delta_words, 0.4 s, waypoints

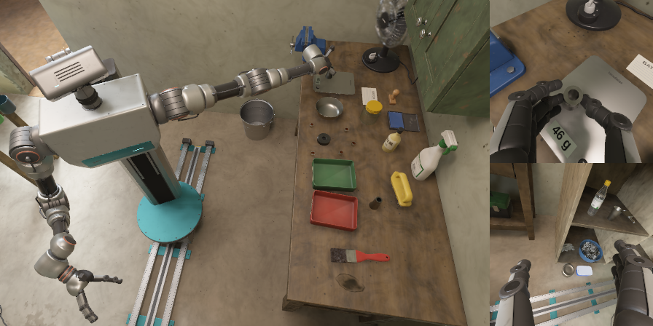R -556 1171 126, 73 52 -44, -29 -34 -89, 126, tips 0 -75 145, 23 74 147, 0 74 147, -23 74 147. L 420 1102 1238, 56 74 38, 56 0 -83, 22, tips 0 22 145, 23 -23 146, 0 -18 145, -23 -23 146. Base. Camera 1172, -3 86 51, 100 3 0

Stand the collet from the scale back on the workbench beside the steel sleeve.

R right 0 L right 1 up 21 near 2 tipaway 0 close 14t500488496i500500500m500511496r500500500 B500500500
